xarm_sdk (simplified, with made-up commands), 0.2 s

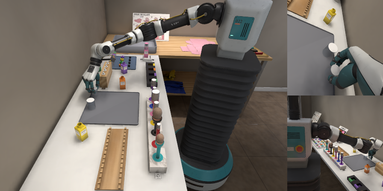R 376 -698 71, -1 1 -100, 100 -6 -1, 25, tips 15 25 124, 25 64 126, 6 66 125, -10 40 61, -21 39 55. Base. Camera 1081 -175 620, -78 -25 -57, -33 94 3
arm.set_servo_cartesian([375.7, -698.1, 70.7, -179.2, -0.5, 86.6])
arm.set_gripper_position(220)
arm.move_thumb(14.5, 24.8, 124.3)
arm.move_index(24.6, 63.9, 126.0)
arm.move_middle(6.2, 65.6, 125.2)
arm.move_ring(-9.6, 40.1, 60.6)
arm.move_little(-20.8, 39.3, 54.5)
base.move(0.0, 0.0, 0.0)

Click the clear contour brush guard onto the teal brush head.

arm.set_servo_cartesian([408.8, -666.2, 99.5, -178.1, -1.6, 86.0])
arm.set_gripper_position(89)
arm.move_thumb(16.5, 37.9, 121.3)
arm.move_index(22.6, 55.0, 123.9)
arm.move_middle(5.7, 60.6, 123.9)
arm.move_ring(-9.6, 40.7, 57.9)
arm.move_little(-20.6, 39.4, 53.1)
